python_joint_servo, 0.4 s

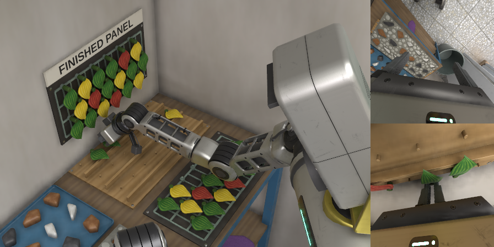R joints 30 27 21 63 6 -59 7, 554 -596 34, 54 -40 -74, 59 81 0, 10. L joints 109 37 -85 108 109 -101 73, 385 123 299, 0 0 -100, 0 100 0, 110. Torso joints 472. Base. Camera 337 470 1042, -3 -74 -67, -100 4 -1
right.servo_j([0.524, 0.475, 0.372, 1.104, 0.106, -1.036, 0.119])
right.gripper.move(0.010)
left.servo_j([1.894, 0.653, -1.483, 1.886, 1.908, -1.755, 1.278])
left.gripper.move(0.110)
torso.move(0.472)
base.move(0.000, 0.000, 0.000)

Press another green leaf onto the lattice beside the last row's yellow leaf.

right.servo_j([0.394, 0.453, 0.417, 1.424, 0.120, -1.240, 0.150])
right.gripper.move(0.008)
left.servo_j([1.894, 0.653, -1.483, 1.887, 1.909, -1.755, 1.278])
